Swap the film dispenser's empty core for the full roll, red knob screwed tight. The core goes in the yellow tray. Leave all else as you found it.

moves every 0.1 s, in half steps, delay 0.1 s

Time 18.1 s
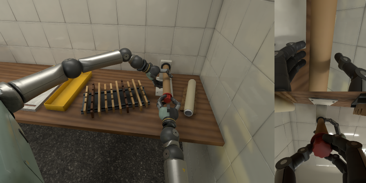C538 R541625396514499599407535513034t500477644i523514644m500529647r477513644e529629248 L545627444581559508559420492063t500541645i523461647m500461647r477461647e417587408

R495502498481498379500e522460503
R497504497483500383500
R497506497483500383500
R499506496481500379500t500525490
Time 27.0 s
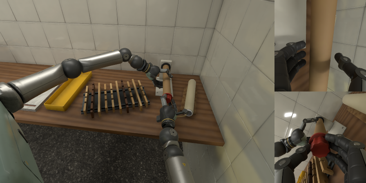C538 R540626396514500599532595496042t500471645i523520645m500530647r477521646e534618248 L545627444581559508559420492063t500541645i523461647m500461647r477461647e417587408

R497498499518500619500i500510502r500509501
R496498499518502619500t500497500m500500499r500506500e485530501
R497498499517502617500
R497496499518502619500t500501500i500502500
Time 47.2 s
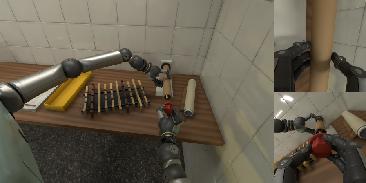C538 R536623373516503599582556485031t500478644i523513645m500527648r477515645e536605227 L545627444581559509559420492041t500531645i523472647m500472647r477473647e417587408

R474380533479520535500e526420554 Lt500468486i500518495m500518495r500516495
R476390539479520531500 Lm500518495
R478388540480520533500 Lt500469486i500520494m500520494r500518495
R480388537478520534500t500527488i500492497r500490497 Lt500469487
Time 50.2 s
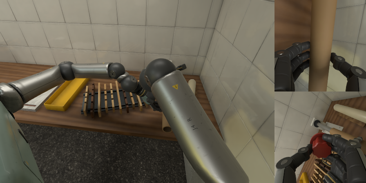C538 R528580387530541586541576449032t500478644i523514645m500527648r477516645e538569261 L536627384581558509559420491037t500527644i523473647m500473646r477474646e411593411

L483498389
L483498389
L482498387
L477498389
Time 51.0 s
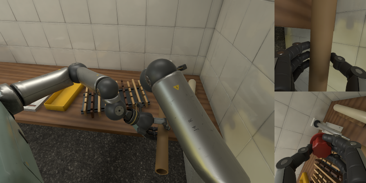C538 R528580387530541586541576449032t500478644i523514645m500527648r477516645e538569261 L520627347577563508564424488037t500527644i523473647m500473646r477474646e425584403

L381494554506506523500e415382542
L383494560504508524500e404416540
L386494561506508523500e396436536
L389494568507508525500e392454531
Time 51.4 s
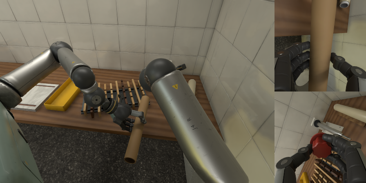C538 R528580387530541586541576449032t500478644i523514645m500527648r477516645e538569261 L495627359566575508575436481037t500527644i523473647m500473646r477474646e405564411

L395494575508508527500e393476528
L404494586507510531500e392474518
L415494595507510531500e399474509
L429494603509510531500e418468498
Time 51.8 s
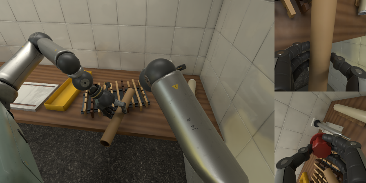C538 R528580387530541586541576449032t500478644i523514645m500527648r477516645e538570261 L474626377550586509585454473037t500527644i523473647m500473646r477474646e382558415

L442494611510510533500e438454489
L458494618510512533500e467448480
L470496622510512533500e496446476
L482496619510510533500e523454477
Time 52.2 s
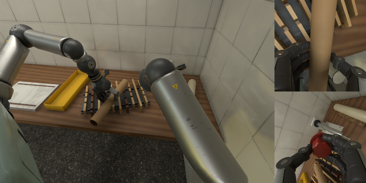C538 R527580387530541586541576449032t500478644i523514645m500527648r477516645e538569261 L464626402529595512590478463037t500527644i523473647m500473646r477474646e373547412

L489496610510508528500e543470482
L493496579508506521500
L495496551507504512500
Rt500524490i500493498m500473490r500489496 L497498520505502507500
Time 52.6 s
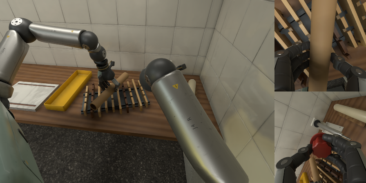C538 R528580387530542586541576449032t500478644i523514645m500527648r477516645e538569261 L462626421513598515590494458037t500527644i523473647m500473646r477474646e379543409

L499498503
R499496496
L499498498
B500501501
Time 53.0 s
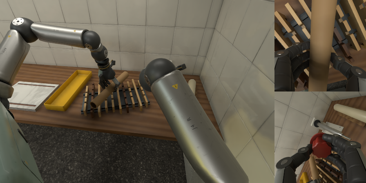C538 R528580387530541586541576449032t500478644i523514645m500527647r477515645e538569261 L462626422512598516590496457037t500527644i523473647m500473646r477474646e380543409

B500508509
B499522524
Rt500524491i500494498m500474491r500490496 B498538540
Rt500523491 B497549552
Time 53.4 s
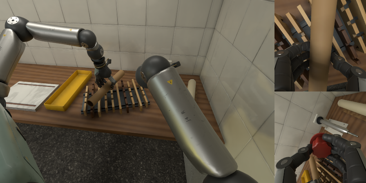C538 R516580400524541588544576453032t500478644i523514645m500527647r477515645e533569277 L447625430510598518593497463037t500527644i523473647m500473646r477474646e365543413

B497556560
B497556560
B497552556
B497542546
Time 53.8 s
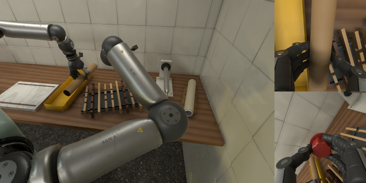C538 R471580436508542590552575460032t500478644i523514645m500527647r477515645e513569315 L399626454508598518598495480037t500527644i523473647m500473646r477474646e324543421

B498529533
B499513515
hold
hold
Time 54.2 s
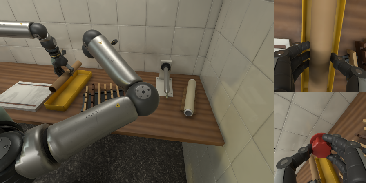C538 R456580445503542591555575464032t500478644i523514645m500527647r477515645e505570327 L383626458507598519599495486037t500527644i523473647m500473646r477474646e310543421

hold
hold
hold
hold
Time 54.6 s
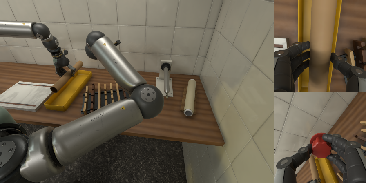C538 R457580444503541591554576464032t500478644i523514645m500527647r477515645e505569327 L384626458507598519599496486037t500527644i523473647m500473646r477474646e310543421

Rt500522491i500495498m500475491r500491497
hold
hold
L501514496500500494500t500470488i500521494
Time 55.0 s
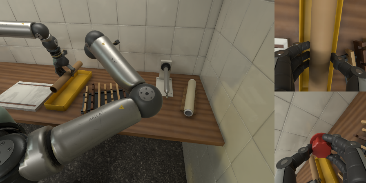C538 R458580444503541591554576464032t500478644i523514645m500527647r477515645e505569327 L384626458507598519599496486037t500527644i523473647m500473646r477474646e310543421

L501532496500500487500
L499554496498500482500
L501568496497502480500
L501568496499502485500
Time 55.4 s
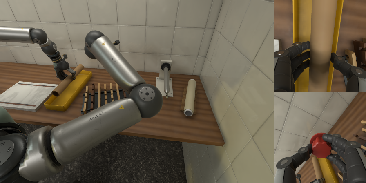C538 R457580444503541591554576464032t500478644i523514645m500527647r477515645e505569327 L385637457518597518598484486037t500528644i523473647m500473646r477474646e303551424

L501556496
L501546496499500498500
L501536497
L499526498
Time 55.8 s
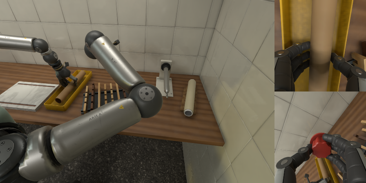C538 R458580444503541591554576464032t500478644i523514645m500527647r477515645e505569327 L385648457521596517597481486037t500528644i523473647m500473646r477474646e301558426

L499516498
L499504498
hold
hold
hold
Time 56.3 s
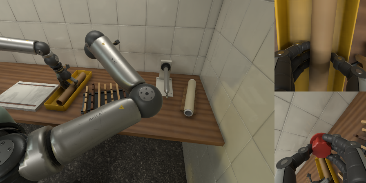C538 R457580444503541591554576464032t500478644i523514645m500527647r477515645e505569327 L385650457521596517597481486037t500528644i523473647m500473646r477474646e302559426

hold
L501500497
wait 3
Lt500484495i500510497m500510497r500509498
Lt500499500i500501500m500501500r500501500
Lt500501500i500499500m500499500r500499500
hold
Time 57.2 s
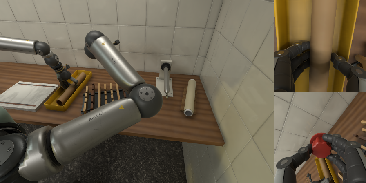C538 R457580444503541591554576464032t500478644i523514645m500527647r477515645e505569327 L385650457521596517597481486040t500530645i523472647m500472647r477474646e302559426

Lt500499499i500499500m500499500r500498500
Lt500499499i500499500m500499500
Lt500503500i500495500m500495500r500493501
Lt500506500i500494500m500494500r500490501
Lt500507501r500488501
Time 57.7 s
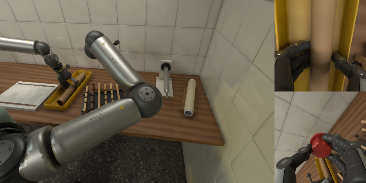C538 R457580444503541591554576464032t500478644i523514645m500527647r477515645e505569327 L385650457521596517597481486046t500532644i523469647m500469647r477473646e302559426

Lt500504501r500488501
Lt500501500i500499500m500499500r500489501
Lr500490501
L498496501t500499500r500490501e504494499
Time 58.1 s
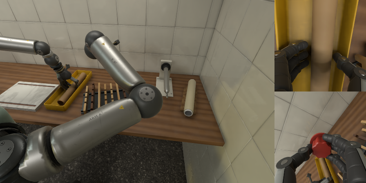C538 R458580444503541591554576464032t500478644i523514645m500527647r477515645e505569327 L386650457521596517597481486054t500537645i523465647m500466647r477467646e302559426

L497486499e501490497
L499468498e498484494
L499444498r500502500
L500428500502498499500r500506500
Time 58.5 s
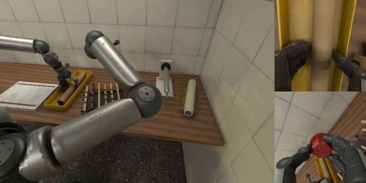C538 R457580444503542591554576464032t500478644i523514645m500527647r477515645e505569327 L385646457521596517597481486053t500536645i523465647m500466647r477458647e301555425

L503420503503498497500r500507500
L511422519508490493500
L523420545514480486500
L533428567518468480500
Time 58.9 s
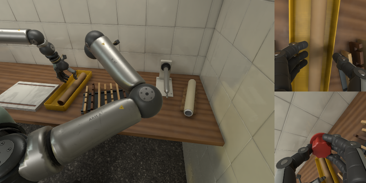C538 R457580444503541591554576464032t500478644i523514645m500527647r477515645e505569327 L387629460524594523597478490053t500536645i523465647m500466647r477465647e300550422

L539436584517460477500e526486501
L537438589509458478500e539484503
L530432587499458479500
L522440571492464484500
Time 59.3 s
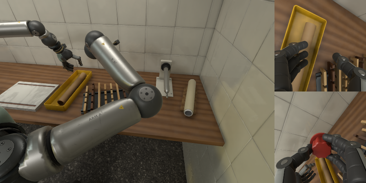C538 R457580444503541591554576464032t500478644i523514645m500527647r477515645e505569327 L395615479529588538591463516053t500536645i523465647m500466647r477465647e307546422

L513456546490476491500
L506474523494486496500
L501488508
hold
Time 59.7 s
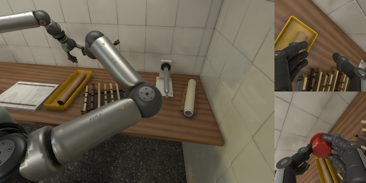C538 R458580444503541591554576464032t500478644i523514645m500527647r477515645e505569327 L398607489529588538585458532053t500536645i523465647m500466647r477465647e314545423

hold
hold
B502499497
B506496489
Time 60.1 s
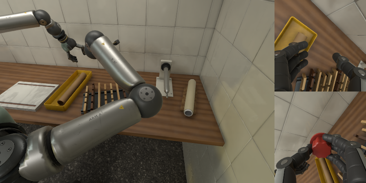C538 R457580444503541591554576464032t500478644i523514645m500527647r477515645e505569327 L397607489529588538585458532053t500536645i523465647m500466647r477465647e314545423

B512491477
L506500498500500500500 B519486465
B525481454
B530477444
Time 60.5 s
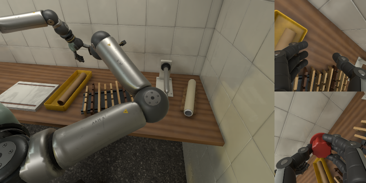C538 R475580440510541590551576459032t500478644i523514645m500527647r477515645e516570317 L418607489532588536587458525053t500536645i523465647m500466647r477465647e335545432

B534473435
B537471430
B538469426
B539468423
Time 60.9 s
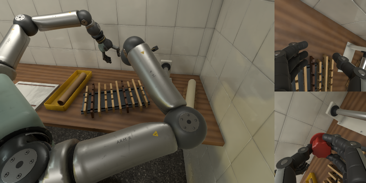C538 R518580423528542587542576450032t500478644i523514645m500527647r477515645e534569294 L473607482538588529591458508053t500536645i523465647m500466647r477465647e380545443

B540467421
B540468424
B537470429
B534473434
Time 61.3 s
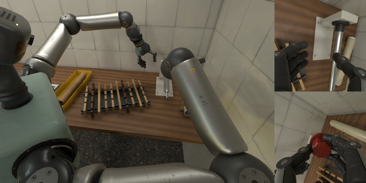C538 R563580392547542578530576442032t500478644i523514645m500527647r477515645e548569263 L532607460544588519590458487053t500536645i523465647m500466647r477465647e433545443

B530477442
B526480450
B521484461
B514489473
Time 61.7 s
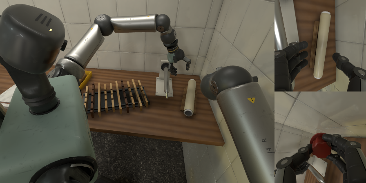C538 R590580364559541569520576438032t500478644i523514645m500527647r477515645e554569241 L571607436546588512586458472053t500536645i523465647m500466647r477465647e466545437

B508494484
hold
Rt500522492m500474490r500491496
hold
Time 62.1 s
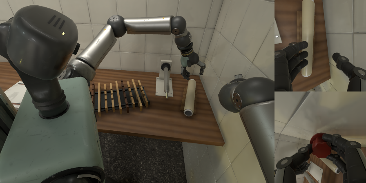C538 R595580356562541567517576437032t500478644i523514645m500527647r477515645e554569237 L579607429547588510585458468053t500536645i523465647m500466647r477465647e472545436

hold
hold
hold
hold
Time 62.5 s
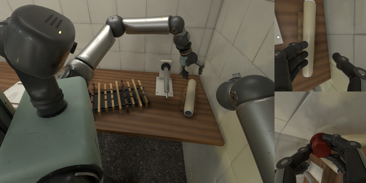C538 R595580357562542567517576437032t500477645i523513645m500526647r477515644e554569238 L579607430547588510585458468053t500536645i523465647m500466647r477465647e473545436

hold
hold
hold
L501514497502500506500t500503500i500497500m500497500r500497500
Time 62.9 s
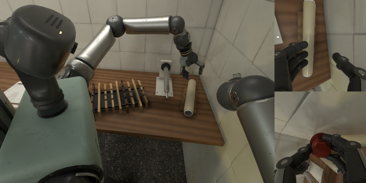C538 R595580357562541567517576437032t500477645i523513645m500526647r477514644e554569238 L579607430547588510585458468053t500536645i523465647m500466647r477465647e473545436

L505534496505500513500t500507500i500493500m500493500r500494500
L510564492509500524500t500509500i500491500m500491500r500491500
Rt500523491m500475491r500493498 L514588491512500532500
L516600490515500535500
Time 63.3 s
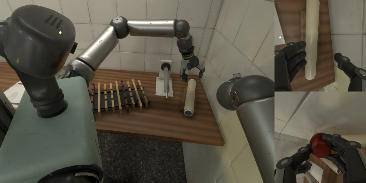C538 R595580357562541567517576437032t500477645i523513645m500526647r477514644e554569238 L581617429535593514590471467066t500542645i523459647m500459647r477459647e485547428

L515598494514500531500
L511584500508498523500
L507572506505498513500
L505554509
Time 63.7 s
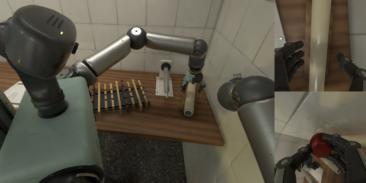C538 R596580357562541567517576437032t500477645i523513645m500526647r477515645e554569238 L584638429515597521594493466071t500545645i523456647m500457647r477456647e500557415

L502548510
L501532508
L501520504
L500506500
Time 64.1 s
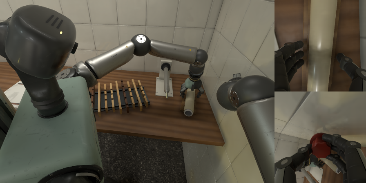C538 R595580357562541567517576437032t500477645i523513645m500526647r477515645e554569238 L585647431514597522594494466071t500545645i523456647m500457647r477456647e502561415

L497500499
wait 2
Lt500498500i500502500m500502500r500502500
Lt500495500i500505500m500505500r500505500
L497496499500502500500t500491500i500509500m500509500r500508500
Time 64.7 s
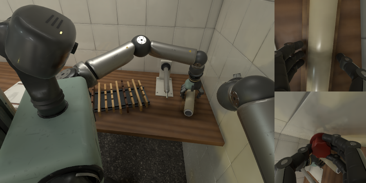C538 R595580357562541567517576437032t500477645i523513645m500526647r477515645e554569238 L585647431514597522594494466069t500545645i523457647m500457647r477457647e502562416

Lt500489500i500511500m500511500r500510500
Lt500488500i500511500m500512500r500512500
Lt500488500i500512500m500512500r500512500
Ri500497499m500476491 L498498501i500501500m500501500r500508500
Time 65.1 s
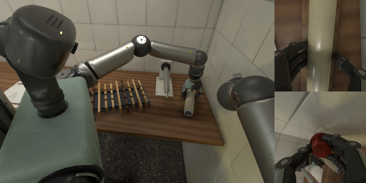C538 R595580357562541567517576437032t500477645i523513645m500526647r477515645e554569238 L585647431514597522594494465048t500534645i523468647m500468647r477468647e502561416

Lt500488497i500505499m500505499r500504499
Lt500475492i500512497m500512497r500510497
Lt500466486i500519495m500519495r500516495
Lt500468487r500517495
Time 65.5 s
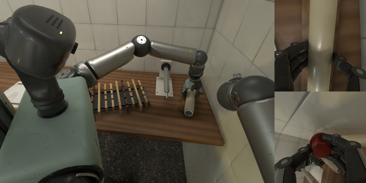C538 R595580357562541567517576437032t500477645i523513645m500526647r477515645e554569238 L585647431514597521594494465046t500532645i523468647m500468647r477469647e502561415

Lt500466486i500521494m500522494r500520494
hold
hold
R496498499497496499500 L496486499
R493498498496492499500 L495474498
